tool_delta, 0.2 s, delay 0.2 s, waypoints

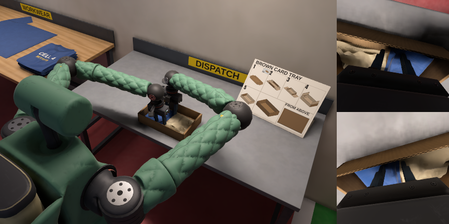R 36 1022 1192, -1 99 -13, 82 -7 -57, 44. L -24 1022 1099, 12 99 4, -82 8 56, 44. Base. Camera 1054, 1 65 76, 100 -2 0

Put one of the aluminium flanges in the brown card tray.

R497504466500500500500 L497496466500500500500 B500500500
